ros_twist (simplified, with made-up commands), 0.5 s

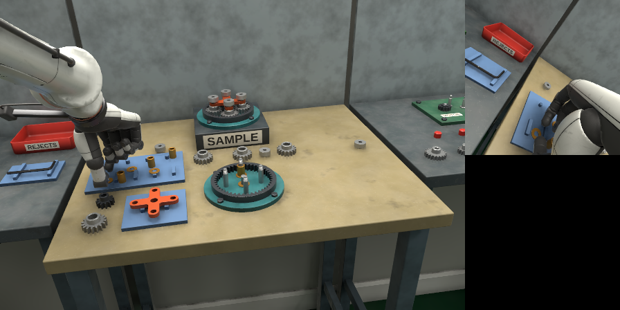R 654 -25 869, 3 0 -100, 100 0 3, 9, tips 24 45 155, 25 89 156, 9 61 105, -14 57 93, -31 55 84. Base. Camera -70 -291 1289, 88 1 -47, -2 -100 -6

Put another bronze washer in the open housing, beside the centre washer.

twist: {linear: {x: 0.003, y: 0.004, z: -0.023}, angular: {x: 0.00, y: 0.00, z: 0.00}}
gripper: {position: 0.009}
thumb: {thumb_x: 0.000, thumb_y: 0.000, thumb_z: 0.000}
index: {index_x: 0.000, index_y: 0.000, index_z: 0.000}
middle: {middle_x: 0.000, middle_y: 0.000, middle_z: 0.000}
ring: {ring_x: 0.000, ring_y: 0.000, ring_z: 0.000}
little: {little_x: 0.000, little_y: 0.000, little_z: 0.000}
cmd_vel: {linear: {x: 0.000, y: 0.000}, angular: {z: 0.000}}
